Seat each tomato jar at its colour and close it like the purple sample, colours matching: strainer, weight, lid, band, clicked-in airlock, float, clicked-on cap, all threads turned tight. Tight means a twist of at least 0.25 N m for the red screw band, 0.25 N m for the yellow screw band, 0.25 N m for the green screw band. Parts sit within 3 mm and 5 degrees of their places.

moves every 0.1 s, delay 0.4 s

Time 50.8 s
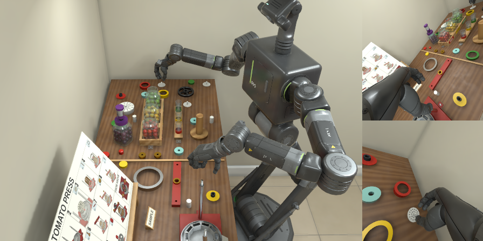C539 R476781700500600500430500571020t515529625i523564626m506565626r490540566l478539560e571749679 L526740485499600501591501458060t515491624i524415625m506415625r490460566l479461559e617696437

hold
L499499500
R499500500 L498500500
L498500500
hold
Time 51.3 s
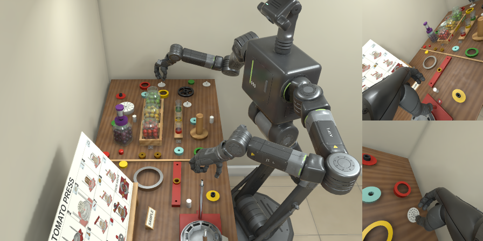C539 R476782700500600500430500571020t515529625i523564626m506565626r490540566l478539560e571749679 L528742482500600500591501458060t515491624i524415625m506415625r490460566l479461559e619696437

hold
hold
R500506499
R500514499
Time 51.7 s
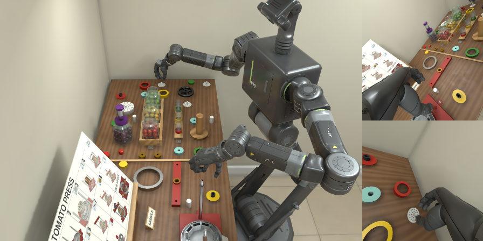C539 R476782700500600500430500571020t515529625i523564626m506565626r490540566l478539560e571749679 L527742482500600500591501458060t515491624i524415625m506415625r490460566l479461559e618696437

R500520499e503503497
R499519500
R499515500
R500509499
R500504499
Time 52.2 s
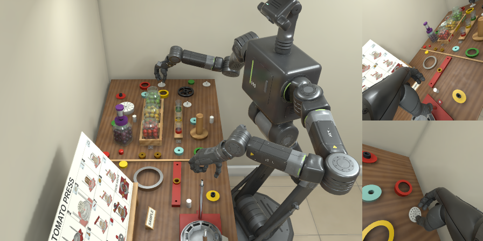C539 R476784700500600500430500571020t515529625i523564626m506565626r490540566l478539560e571750678 L527743482500600500591501458060t515491624i524415625m506415625r490460566l479461559e618696437

hold
hold
hold
hold
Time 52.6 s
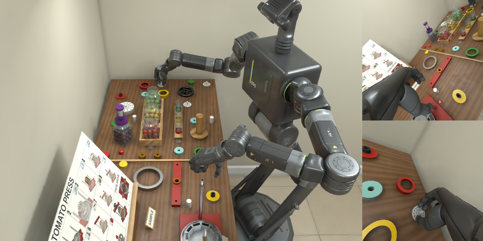C539 R476790700500600500430500571020t515529624i523564626m506565626r490540566l478539560e572751677 L527742482499600500591501458060t515491624i524415625m506415625r490460566l479461559e618696437

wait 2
Rm500500499
R500502500t500503500i500496500m500496500
R500497500t500505500i500494500m500495500
R500493499
R500492499t500505500i500494500m500495500
Rt500504500i500494500m500495500
Rt500504500i500494500m500495500
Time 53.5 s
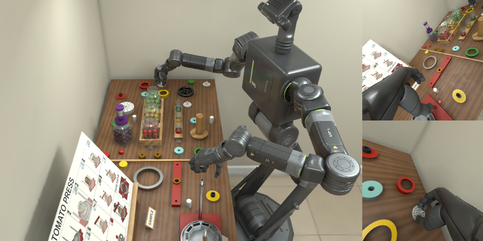C539 R476790700500600500430500571019t515530624i523563626m506564625r490540566l478539560e571751677 L527743482499600500591501458060t515491624i524415625m506415625r490460566l479461559e618696437

Rt500505500i500495500m500495500
Rt500505500m500495500
Rt500503499i499497499m500499499r500500499
Rt500503498m500499498r500500498l501500498
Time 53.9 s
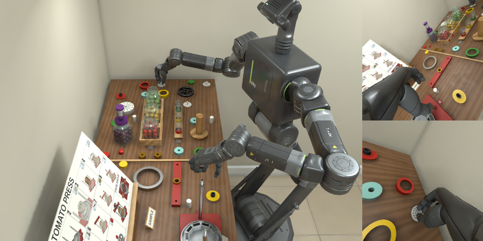C539 R476788700500600500430500571004t515537624i524555626m506556625r490540566l478539560e572751678 L527742483500600500591501458060t515491624i524415625m506415625r490460566l479461559e618696437

R500495500r500500497
R500486500l500500497
R499477497500494500500r500501498
R498472491500487500500
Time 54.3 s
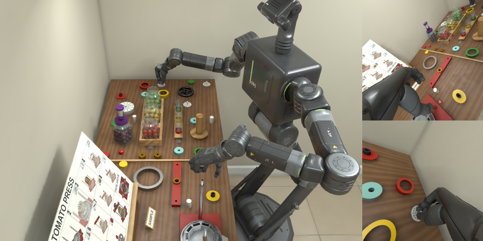C539 R476788700500600500430500571000t515538625i524552626m506554626r490540566l478539560e571751678 L527742482500600500591501458060t515491624i524415625m506415625r490460566l479461559e618696437

R498468480500481500500
R496464469500480500500
R494462459500480500500
R493462453500481500500e488486511
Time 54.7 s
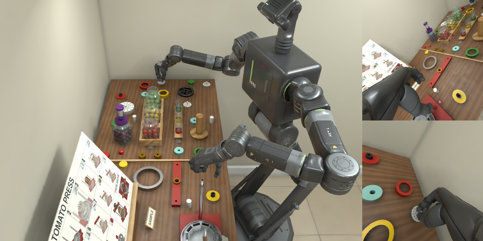C539 R476783699500600500428500570000t515538624i523552626m506554625r490540563l478539557e571749679 L527743483500600500591501458060t515491624i524415625m506415625r490460566l479461559e618696437

R493464450500482500500
R493466448500483500500
R493470447499483499500
R492473446499483499500
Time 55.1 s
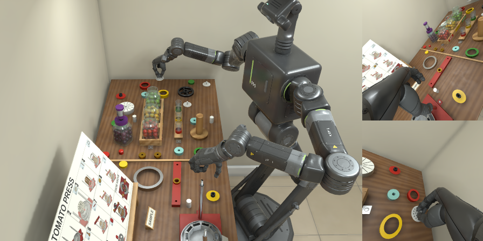C539 R474768687500600500411499546000t515538624i523552626m506554625r490541562l478539556e571745683 L527742483500600500591501458060t515491624i524415625m506415625r490460566l479461559e618696437

R492476445499481500500
R492479447500480500500
R494487453500480500500
R495495460499480500500
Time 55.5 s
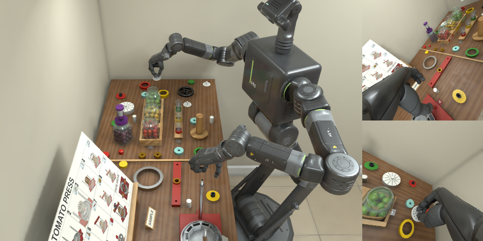C539 R472756666500600500403500524000t515538624i523552626m506554625r490541562l478539556e564740686 L527743482500600500591501458060t515491624i524415625m506415625r490460566l479461559e618696437

R497504472499481500500
R498508484499484500500 L500499500
R499509494499489500500
R499506498
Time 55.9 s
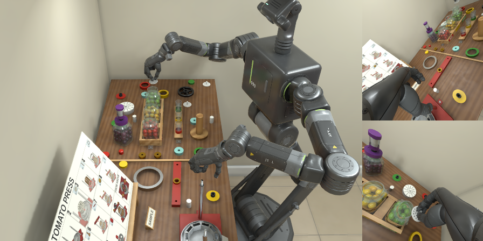C539 R469749647500600501400500498000t515538624i523552626m506554625r490541562l478539556e553734687 L527743482500600500591501458060t515491624i524415625m506415625r490460566l479461559e618696437

hold
R500500500
hold
hold
